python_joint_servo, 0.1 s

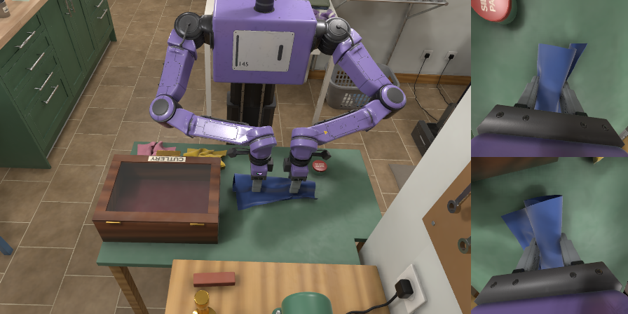R joints 53 19 108 95 -84 -119 20, 445 -9 40, 0 0 -100, -100 0 0, 41. L joints 61 40 100 107 -80 -106 9, 447 119 41, 0 0 -100, 100 -1 0, 43. Torso joints 833. Base. Camera 1150 -117 931, -68 3 -73, 0 100 4
right.servo_j([0.927, 0.326, 1.888, 1.664, -1.459, -2.083, 0.342])
right.gripper.move(0.041)
left.servo_j([1.060, 0.700, 1.746, 1.867, -1.404, -1.856, 0.148])
left.gripper.move(0.043)
torso.move(0.833)
base.move(0.000, 0.000, 0.000)

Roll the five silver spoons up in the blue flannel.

right.servo_j([0.970, 0.320, 1.899, 1.653, -1.402, -2.117, 0.357])
right.gripper.move(0.038)
left.servo_j([1.105, 0.694, 1.752, 1.859, -1.344, -1.890, 0.158])
left.gripper.move(0.040)
base.move(0.000, 0.000, 0.001)
